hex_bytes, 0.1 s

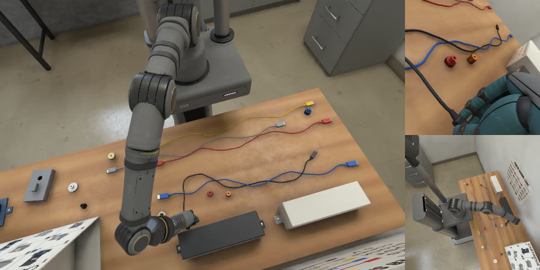R -106 722 100, 1 100 0, 92 -1 38, 5, tips 14 28 105, 18 47 105, 3 45 106. Base. Camera 769, -7 87 49, 100 8 0

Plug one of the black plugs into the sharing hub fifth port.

7F77EB800800800800FFF800800800800800800800800800800800800
